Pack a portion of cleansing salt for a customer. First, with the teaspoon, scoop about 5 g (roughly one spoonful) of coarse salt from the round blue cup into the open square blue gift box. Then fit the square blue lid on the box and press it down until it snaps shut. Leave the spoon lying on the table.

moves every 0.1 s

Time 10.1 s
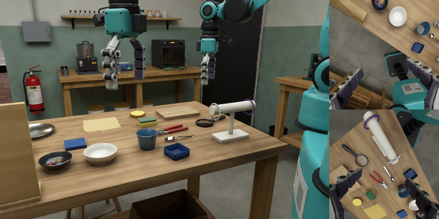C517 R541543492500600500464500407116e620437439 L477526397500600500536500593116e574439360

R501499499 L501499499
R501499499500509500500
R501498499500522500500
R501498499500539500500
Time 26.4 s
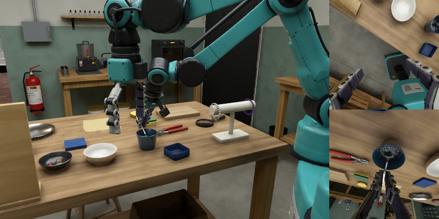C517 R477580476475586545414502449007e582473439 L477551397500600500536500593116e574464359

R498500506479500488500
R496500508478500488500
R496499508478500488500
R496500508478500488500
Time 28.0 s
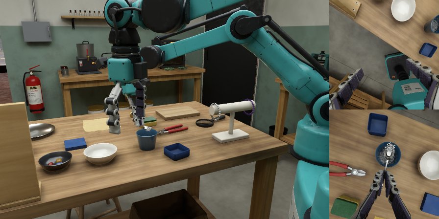C517 R474580482515596476414500448007e562493460 L477551397500600500536500593116e575464359

hold
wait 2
R500499500
hold
hold
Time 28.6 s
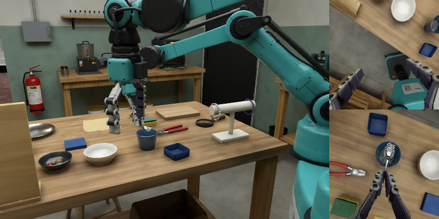C517 R474580482515596476414500448007e561493460 L477551397500600500536500593116e575464359

hold
R508496497501502501500
R516494494502504501500
R528490490503507502500
R540489486504510503500
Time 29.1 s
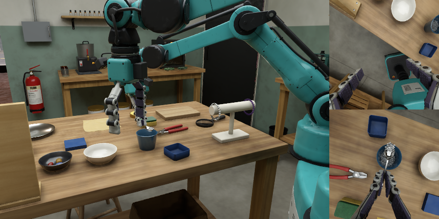C517 R478579480513597477413500451007e565489458 L477551397500600500536500593116e575464359

R552492483506514503500
R560496480507516504500
R560501479509517505500
R555503481512516506500
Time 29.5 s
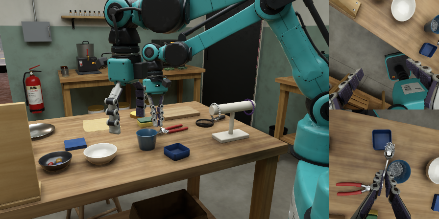C517 R495578475505598483406499466007e582474452 L477551397500600500536500593116e574464359

R541502486516513508500
R527500491519510509500
R516499494520508510500
R511498495521507510500
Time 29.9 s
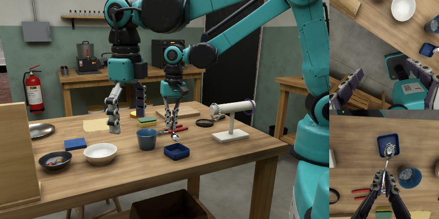C517 R505579471494600502403495478007e597467444 L477551397500600500536500593116e574464360

R509496495522507510500
R508495494523507510500
R508493492523507509500
R508492491523507509500
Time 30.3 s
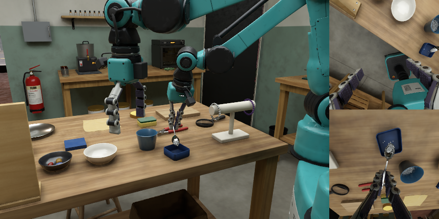C517 R508578469485595527402489484007e604464439 L477551397500600500536500593116e574464360

R508491490523507508500
R508490489523507508500
R508490488523507508500
R508490487524507507500
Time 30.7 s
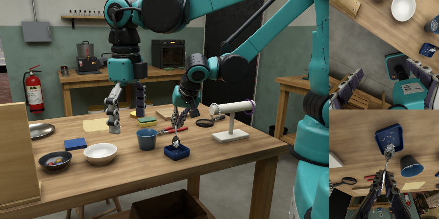C517 R510576466480583552402484488007e606464435 L477551397500600500536500593116e574464360

R508491486524507506500
R507492484524507506500
R506493483524507505500
R506493482524507505500
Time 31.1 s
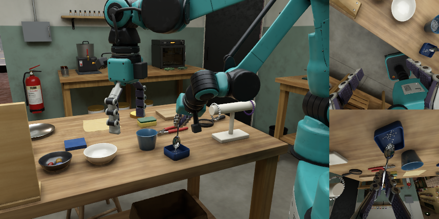C517 R512574461479565573403480491007e598466430 L477551397500600500536500593116e574464360

R506493482524507504500
R506494482524507504500
R505494483522507503500
R505495485519506503500
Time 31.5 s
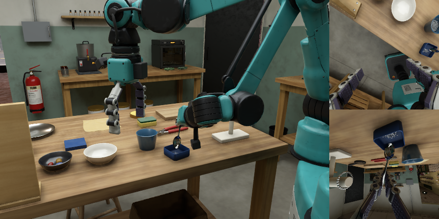C517 R514572456483542589403477492007e585473421 L477551397500600500536500593116e574464360

R504496488515505502500
R504497492511504502500
R503498495507503501500
hold
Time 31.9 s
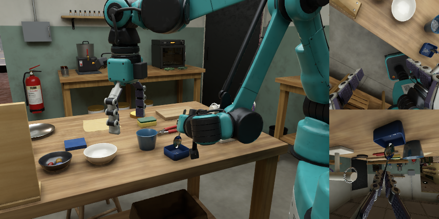C517 R515571452486529595403476493007e578478415 L477551397500600500536500593116e574464360

hold
hold
hold
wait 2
R501498502
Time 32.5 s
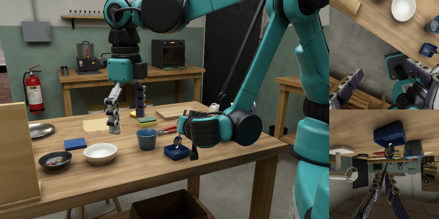C517 R515571452487527595403476493007e577479415 L477551397500600500536500593116e574464360

hold
hold
hold
hold
R502497502498501501500
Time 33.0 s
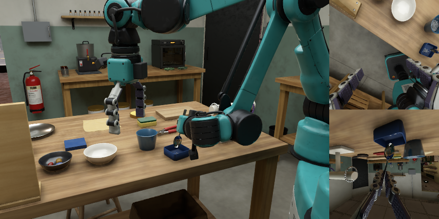C517 R515571452487528595403476493007e577479415 L477551397500600500536500593116e574464360

R503495504495503503500
R505491508490505505500
R507488511486508506500
R508486514483510507500
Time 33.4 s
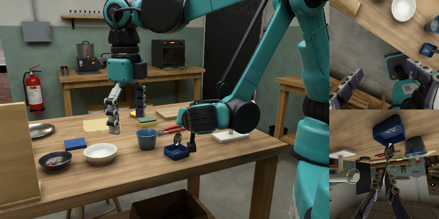C517 R516569455491537592404471502007e582475419 L477551397500600500536500593116e574464360

R508486515481511508500
R507489518480511509500
R506491519479511509500
R505495522479511510500
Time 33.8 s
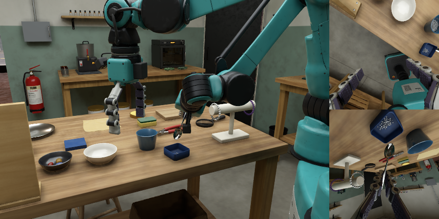C517 R517566460498557582409465521007e594468427 L477551397500600500536500593116e574464360

R505499523479512510500
R504502525480512509500
R504503525480512509500
R503504525479511509500
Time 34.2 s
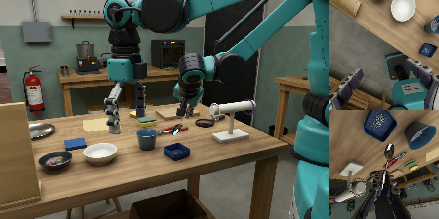C517 R518567468502574567416464542007e602465433 L477551397500600500536500593116e574464360

R503506525479511510500
R502507524479511510500
R502509523479512510500
R501510523479512509500
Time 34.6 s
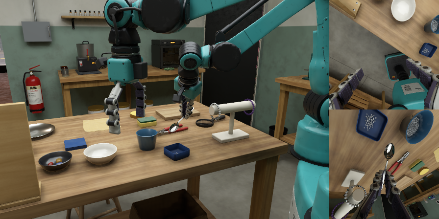C517 R519569475501586550425467558007e608464437 L477551397500600500536500593116e574464360

R501512522479512509500
R500514522480512509500
R500515521480512510500
R500517520480512510500
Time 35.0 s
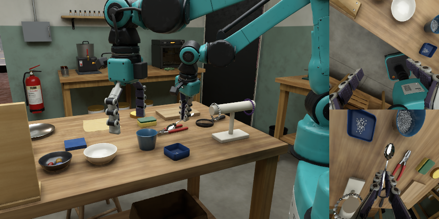C517 R518575483497596526439477576007e608464440 L477551397500600500536500593116e574464360

R501519519479511510500
R501524516479511509500
R502530513479511509500
R502534509481511508500
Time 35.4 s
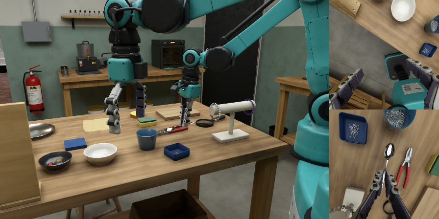C517 R518584488489599504450491586007e604465446 L477551397500600500536500593116e574464360

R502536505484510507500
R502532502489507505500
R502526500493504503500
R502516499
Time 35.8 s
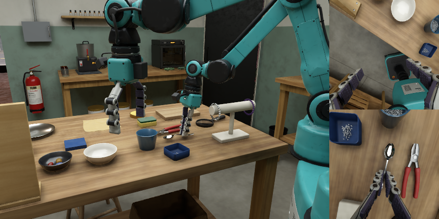C517 R519594489483598493457499590007e597468452 L477551397500600500536500593116e574464360

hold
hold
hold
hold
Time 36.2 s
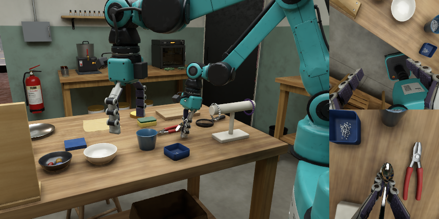C517 R519596489483598492458500591001e595469454 L477551397500600500536500593116e574464360

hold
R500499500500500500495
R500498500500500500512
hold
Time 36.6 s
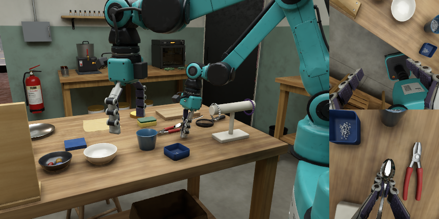C517 R519596489483598492458500591001e595469454 L477551397500600500536500593116e574464360

R501498499
hold
hold
hold
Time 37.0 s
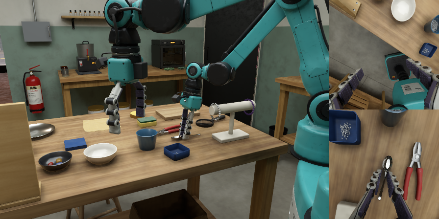C517 R519596489483598492458500591018e595469454 L477551397500600500536500593116e574464360

R501498500
R501491500
R501481500500500500504
R500465499
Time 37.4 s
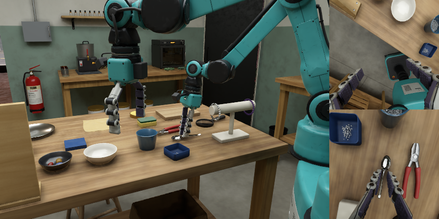C517 R519592489483598492458500591018e597468453 L477551397500600500536500593116e574464360

R497453498500500501512
R483451496
R466457493499500503508
R448471491499500504500
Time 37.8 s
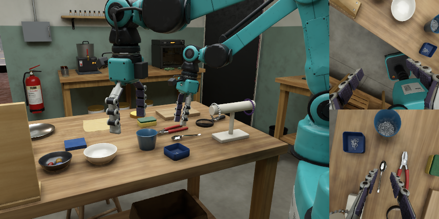C517 R513578488482598491458500591038e603466448 L477551397500600500536500593116e574464360

R435485489498501505508
R429494488498501505500
R427498487498501505508
R427499486498500506500
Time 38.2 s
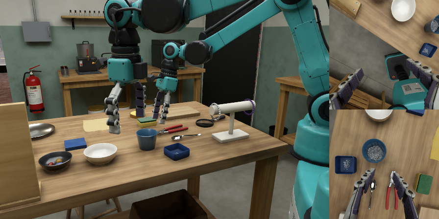C517 R490576484478597490458500591055e592469451 L477551397500600500536500593116e574464360

R427499486498500506508
R427499486498500506500
R426500487498501506507
R426500487497501506500
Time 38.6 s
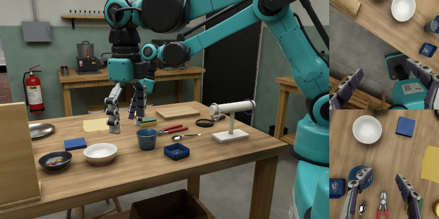C517 R467577480472595488459500591071e579477453 L477551397500600500536500593116e574464359

R426500487497501506508
R427501487498500506500
R427504487498500506509
R428508487498500507500
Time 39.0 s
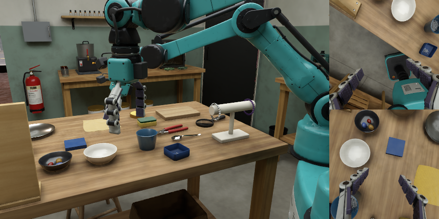C517 R443577476468593485459500591089e564489455 L477551397500600500536500593116e575464359

R429512487498501507506
R432515488498501506500
R439516489498501505503
R450514491498501505500
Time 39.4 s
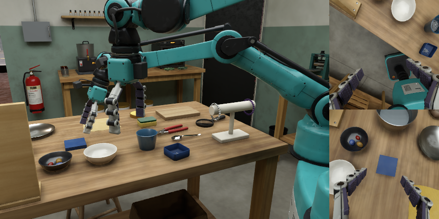C517 R422582472463591483459501591098e550507456 L477551397500600500536500593116e575464359

R464510493
R479505496
hold
R497500499
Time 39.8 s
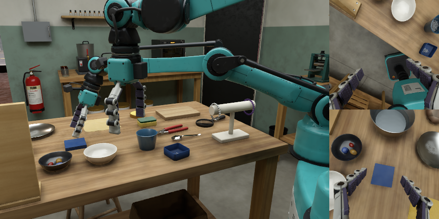C517 R415585471461590482460500592098e544521456 L477551397500600500536500593116e575464359

hold
hold
hold
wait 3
R502498499
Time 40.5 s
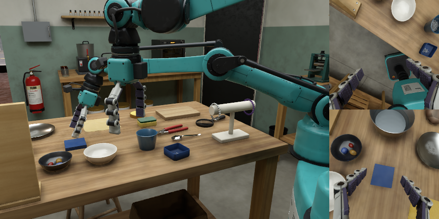C517 R414585471460590482460500592098e544521456 L477551397500600500536500593116e575464359

hold
hold
hold
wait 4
R501504500
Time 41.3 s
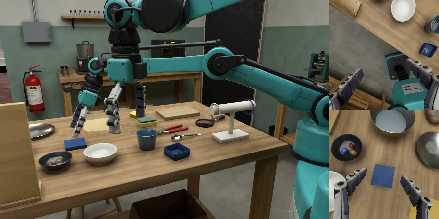C517 R414585471460590482460500592098e544520456 L477551397500600500536500593116e575464359

R501510500501499499495
R500519500
R500524500501499498488
R501524500
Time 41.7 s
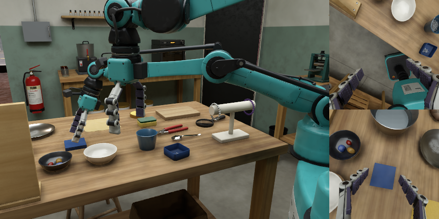C517 R414590471462591483459500591086e543524456 L477551397500600500536500593116e575464359

R501520500
R502512500
hold
hold
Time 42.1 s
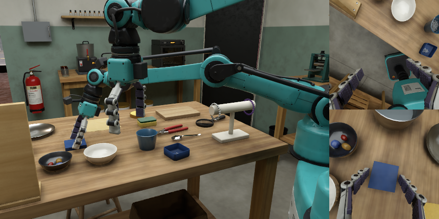C517 R414596471462591483459500591086e542526456 L477551397500600500536500593116e575464359

R501499500501500500474
hold
hold
R501498499500500500500
